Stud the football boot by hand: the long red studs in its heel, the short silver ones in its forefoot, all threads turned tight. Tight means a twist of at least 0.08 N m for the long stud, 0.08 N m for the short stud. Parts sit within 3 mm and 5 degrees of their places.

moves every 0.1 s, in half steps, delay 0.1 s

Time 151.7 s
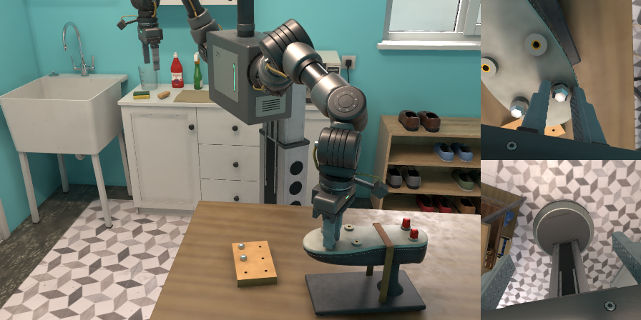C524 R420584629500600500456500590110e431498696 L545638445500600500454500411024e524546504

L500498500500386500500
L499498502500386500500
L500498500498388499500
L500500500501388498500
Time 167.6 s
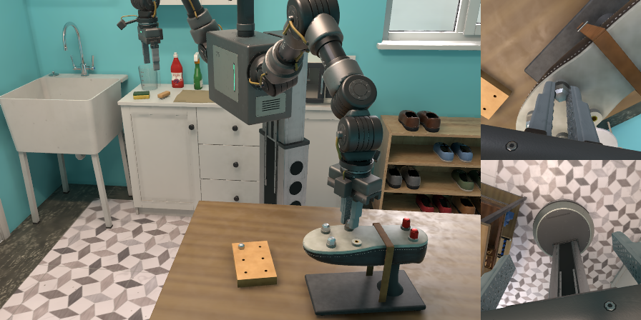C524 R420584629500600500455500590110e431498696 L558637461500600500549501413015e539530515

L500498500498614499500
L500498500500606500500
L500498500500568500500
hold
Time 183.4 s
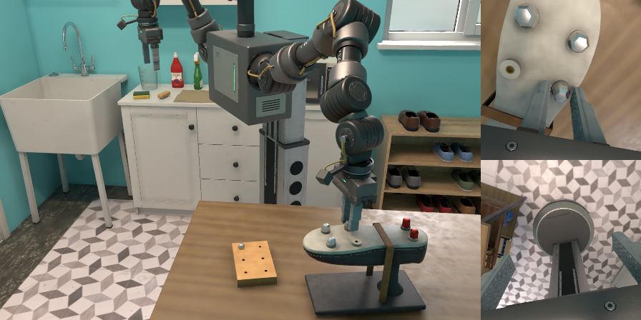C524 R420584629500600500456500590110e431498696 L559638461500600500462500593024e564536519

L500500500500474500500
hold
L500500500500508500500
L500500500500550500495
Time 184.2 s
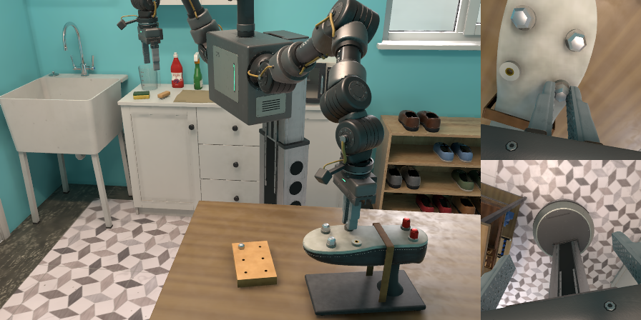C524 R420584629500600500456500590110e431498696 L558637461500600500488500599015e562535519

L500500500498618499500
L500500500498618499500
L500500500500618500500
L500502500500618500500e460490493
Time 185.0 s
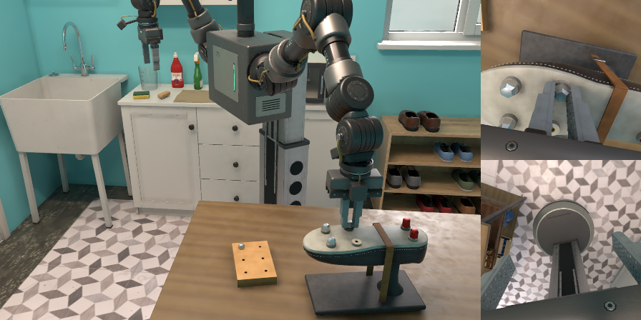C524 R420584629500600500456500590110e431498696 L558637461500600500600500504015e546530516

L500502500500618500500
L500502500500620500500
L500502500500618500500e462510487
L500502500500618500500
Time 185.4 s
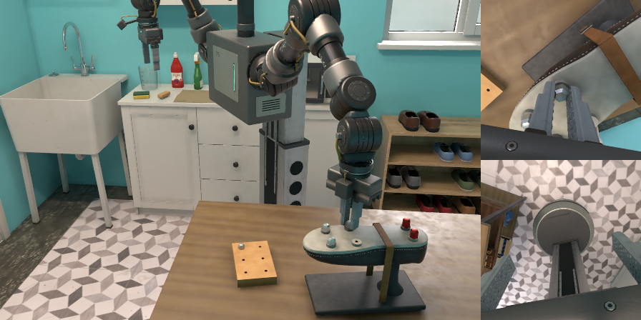C524 R420584629500600500456500590110e431498696 L558637461500600500558500419015e539530515

L500502500500620500500
L500502500500620500500
L500502500500618500500
L500502500500616500500
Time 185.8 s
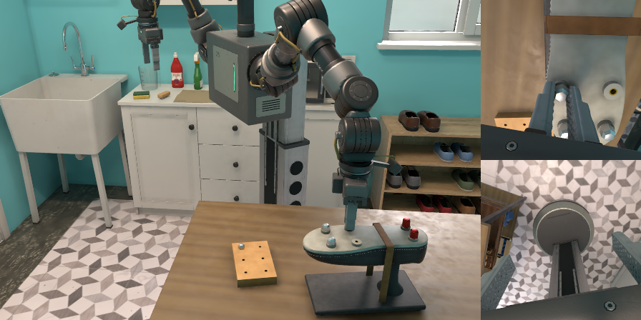C524 R420584629500600500456500590110e431498696 L558637461500600500475500403015e532533512

L500502500499616502500
L500502500499618502500
L500502500500612500500e471528484
L500502500500572500500
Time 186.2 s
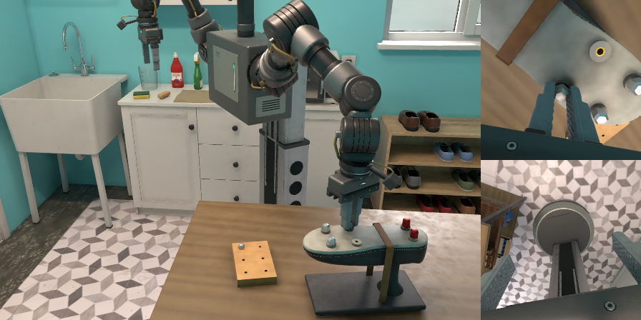C524 R420584629500600500456500590110e431498696 L558637461500600500410500457015e526537509

hold
hold
hold
L500502500500500500510
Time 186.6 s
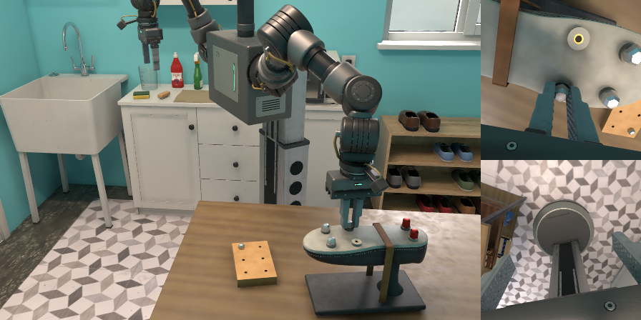C524 R420584629500600500456500590110e431498696 L558637461500600500401500487015e524539508

L500502500500500500509
hold
hold
hold
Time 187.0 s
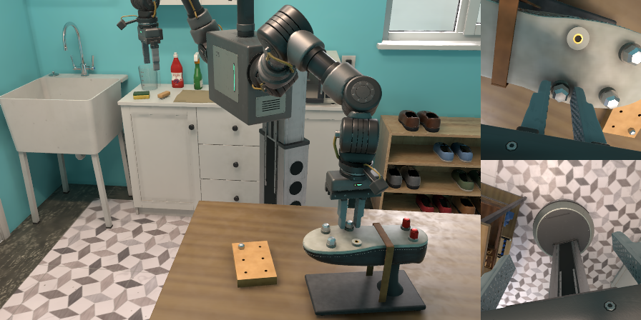C524 R420584629500600500456500590110e431498696 L558638461500600500401500488024e523539508

hold
L500498500500474500500
L500498500500430500500
L500500500500398500500
L500500500500388500500
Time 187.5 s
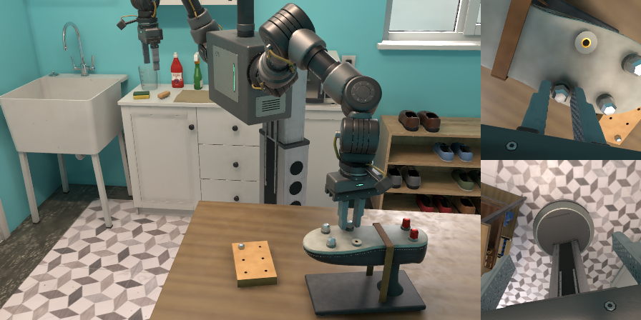C524 R420584629500600500456500590110e431498696 L558638461500600500407500465024e525538509

L501500502500386500500
L500498500500386500500
L500498500501388498500
L499500502501390498500
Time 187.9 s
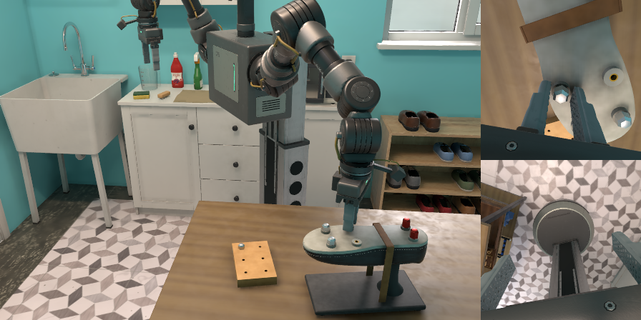C524 R420584629500600500456500590110e431498696 L559638460499600500464500407024e532533512

L499500502500386500500e524490511
L500500500500386500500
L500498500500388500500
L500498500500388500500
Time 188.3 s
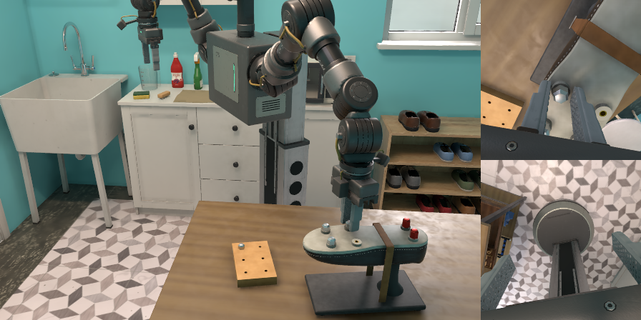C524 R420584629500600500456500590110e431498696 L559638461500600500535501407024e537531514

L500500500500388500500
L500500500501388498500
L500500500501386498500
L500500500500386500500
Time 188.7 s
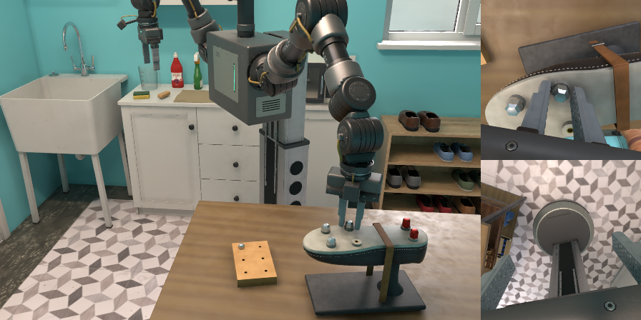C524 R420584629500600500456500590110e431498696 L559638461499600500596501473024e545530516

L500498500500388500500
L500498500501388498500e526504505
L500500500501388498500
L500500500500388500500
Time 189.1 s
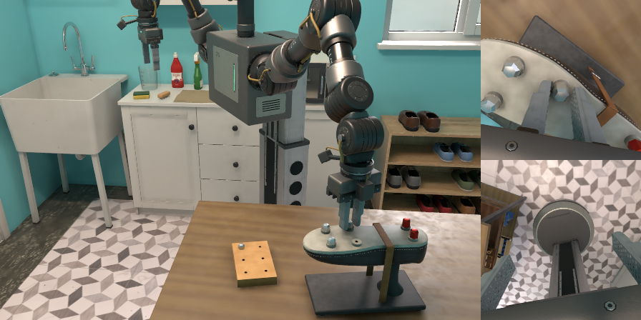C524 R420584629500600500456500590110e431498696 L558638461500600500584500554024e552531518

L500500500500414500486
L501500502500456500500
hold
hold
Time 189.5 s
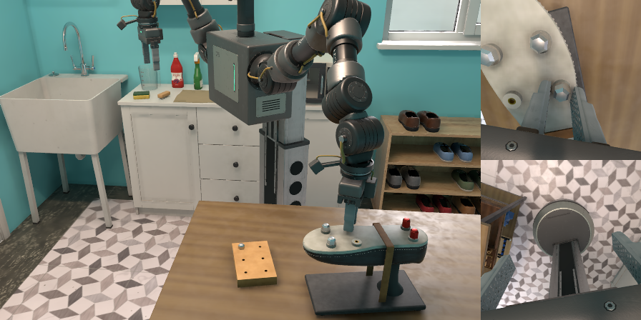C524 R420584629500600500456500590110e431498696 L559638461500600500538500592021e558533518

hold
hold
L498498501500524500495
L498498501500568500504
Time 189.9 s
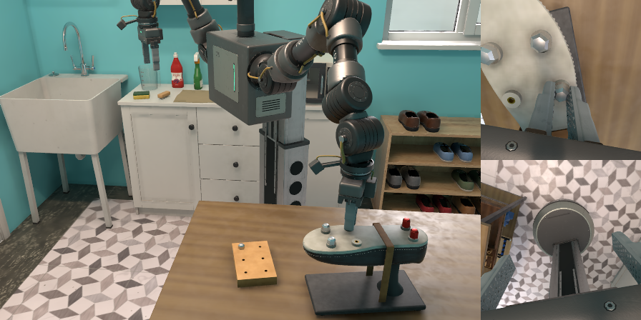C524 R420584629500600500456500590110e431498696 L559638461500600500538500592015e558533519

L499498502500598500500e464488494
L499498502500608500500
L499498502501610498500
L499500502500610500500
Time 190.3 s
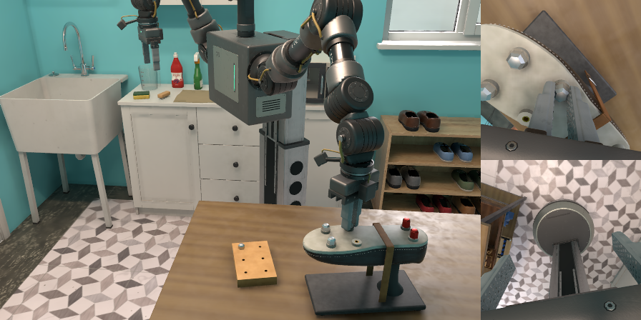C524 R420584629500600500456500590110e431498696 L559638460499600500585500553015e552531518

L499500502500608500500
L499500502500608500500
L499500502500610500500
L501500502500608500500
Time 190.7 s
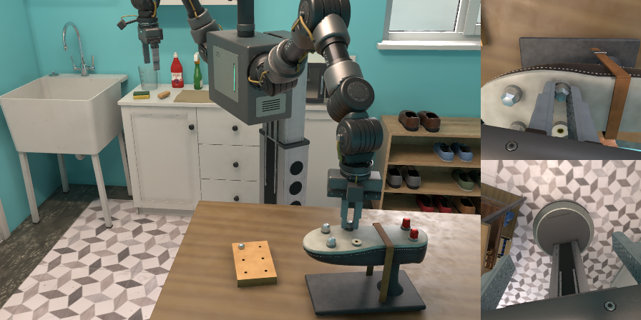C524 R420584629500600500456500590110e431498696 L558638460500600500597500475015e545530516

L501500502500610500500
L502500501500610500500
L502500501500608500500e460510487
L502500501498608499500
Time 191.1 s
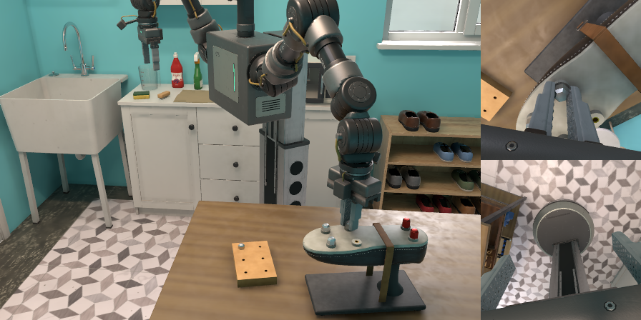C524 R420584629500600500456500590110e431498696 L558638461499600500548501412015e539531514

L502500501498610499500
L502500501500608500500
L502500501500606500500
L502500499498608499500
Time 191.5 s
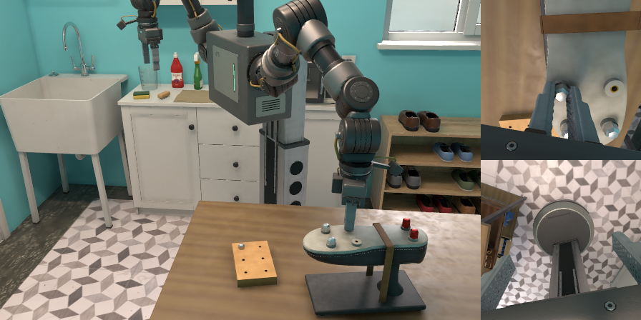C524 R420584629500600500456500590110e431498696 L558638461499600500479500402015e531533512

L502500499498610499500
L502500499498606499500
L501500498498592499500
L501500498498570499500
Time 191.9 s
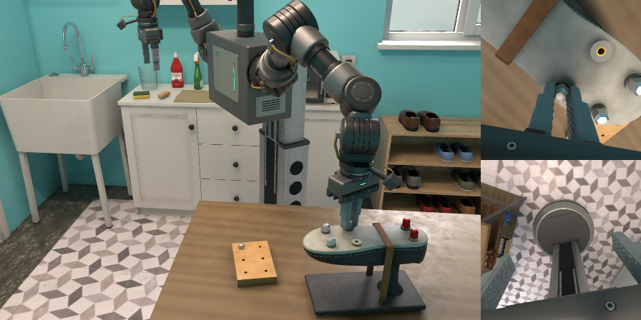C524 R420584629500600500456500590110e431498696 L558638461499600500411500455015e526537509

L501500498500546500500
L500500500501522498504
hold
L500500500500502500500
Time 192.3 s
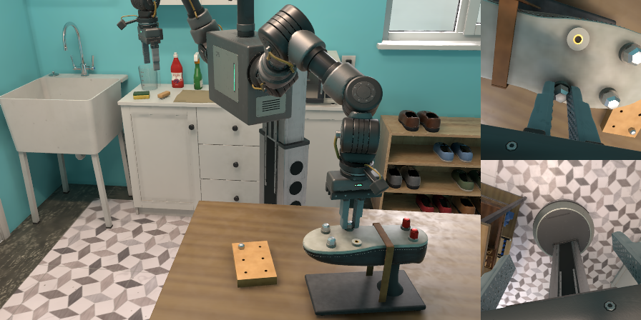C524 R420584629500600500455500590110e431498696 L558638461500600500401500489016e524539508

hold
hold
hold
L500500500500500500514
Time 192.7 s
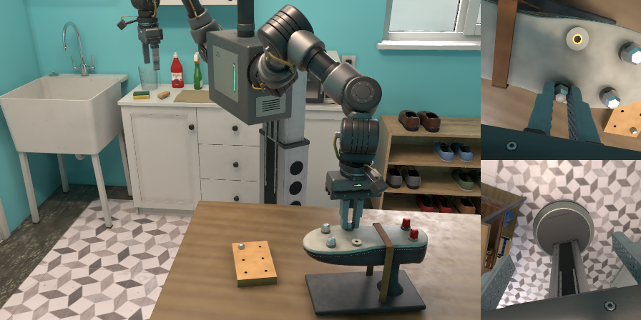C524 R420584629500600500456500590110e431498696 L558638461500600500401500489016e524539508

hold
hold
hold
L499492502500488500500
L500480500500466500500
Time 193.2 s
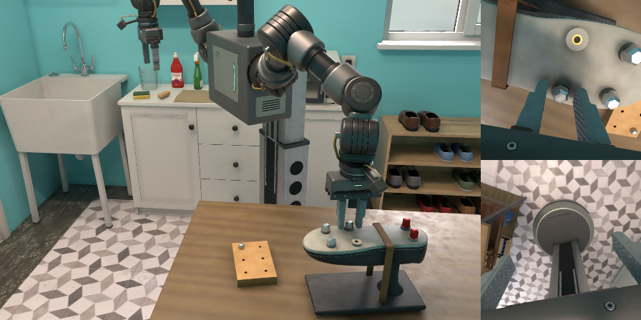C524 R420584629500600500456500590110e431498696 L558638460500600500401500489030e524539508

L500466500500440500500
L502454501500414500500
L487446509500398500500
L463440521500388500500e487438544
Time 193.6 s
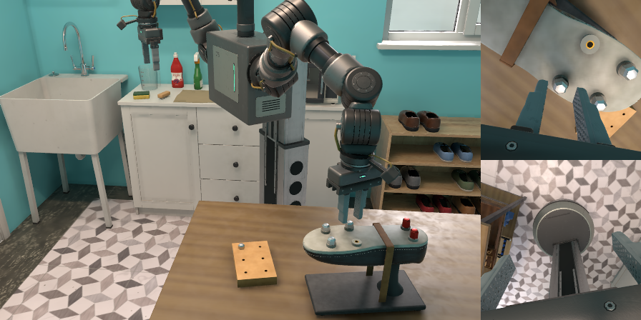C524 R420584629500600500456500590110e431498696 L558631460500600500413500450030e527533512

L437464532500384500500
L413508542500382500500
L405544548502382499500
L403556547502380501500
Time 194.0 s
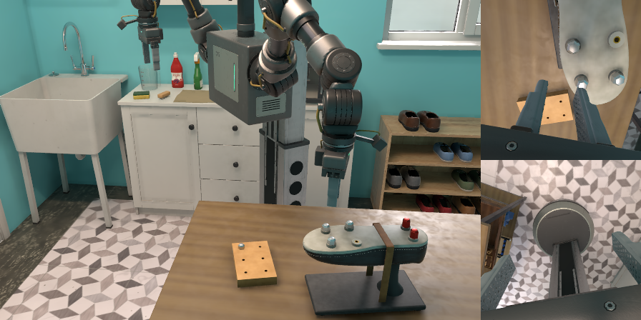C524 R420584630500600500456500590110e431498696 L549624465499600500470500405030e522522520

L408558545500382500500e515486513
L408556547500382500500e563494503
L407552549500384500500e591516486
L407552550500382500500e585542470
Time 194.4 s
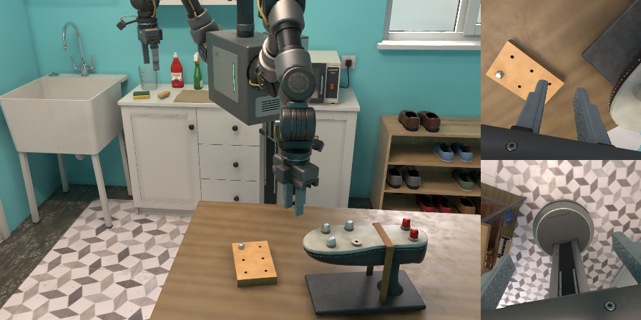C524 R420584629500600500455500590110e431498696 L526638477500600500563500422030e525519522

L405554548501382498500e540552461
L404556546501380498500e491552458
L418560539500390500500e468550460
L441562531500406500500
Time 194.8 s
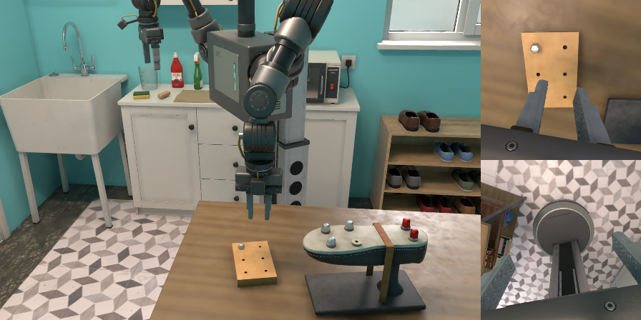C524 R421584629500600500456500590110e431498696 L509648486500600500599500488030e534529515

L465558519502424501500
L485548508499446502500
L497534503499466502500
L500514500500484500500
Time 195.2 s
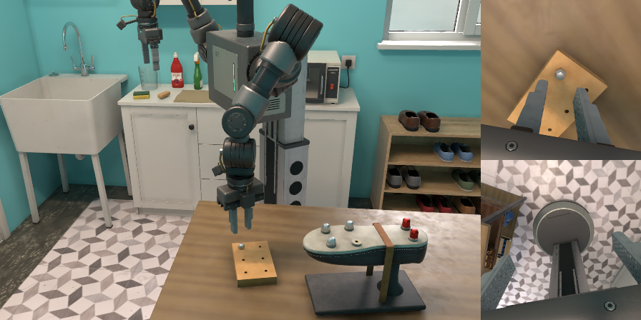C524 R420584629500600500456500590110e431498696 L497662492500600500585500553030e529540508

L498502499500496500500
hold
hold
hold
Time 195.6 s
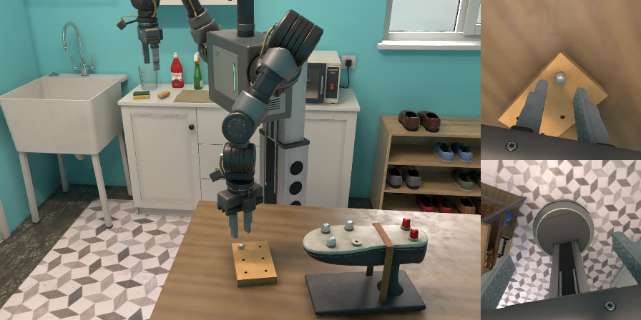C524 R420584629500600500455500590110e431498696 L497664492500600500581500559030e529542507

L502516501
L500532500
L500540500
L500538500
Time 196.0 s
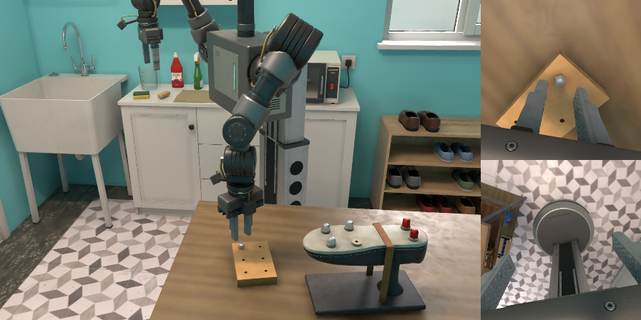C524 R420584629500600500456500590110e431498696 L497666492500600500581500559030e529544505

L500532500
L500522500
L500510500
hold
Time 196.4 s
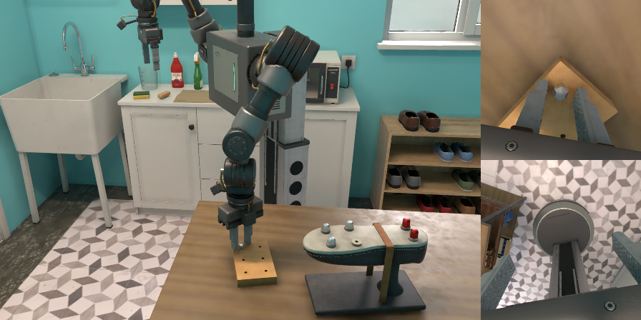C524 R420584629500600500456500590110e431498696 L497673492500600500581500559030e527550503

L500500500
L500500500500500500480
hold
hold
hold
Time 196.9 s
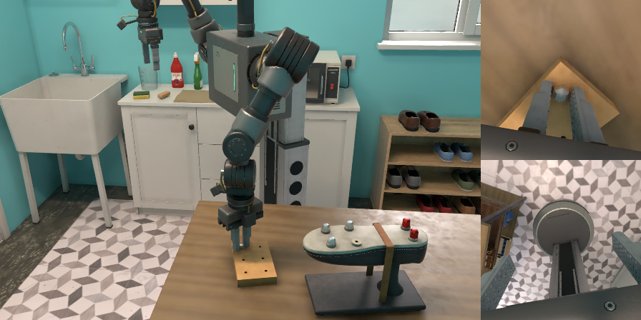C524 R420584629500600500456500590110e431498696 L497674492500600500581500559015e527550503

hold
L499498502500500500495
L499500502500500500504
L500500500
hold
L500498500500496500500
L500488500500476500500e501490504
